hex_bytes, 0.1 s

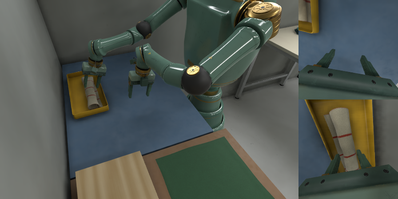R -308 621 799, -30 94 -14, -88 -34 -35, 51. L -53 601 702, -16 98 -7, 92 18 34, 80. Base. Camera 683, 0 67 74, 100 1 0

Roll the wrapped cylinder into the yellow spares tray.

7DA74072A7F880D7E72D980080080080080080046E800800800
